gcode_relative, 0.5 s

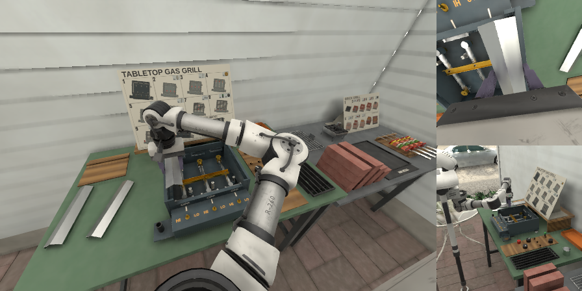R 675 15 1029, 1 1 -100, 1 100 1, 55. Base. Head -19 38. Camera 252 -28 1442, 75 -25 -62, -32 -95 0

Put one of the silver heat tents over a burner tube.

G91 G1 X-2.1 Y-17.5 Z-45.9 A0.0 B0.0 C0.0 S45.5
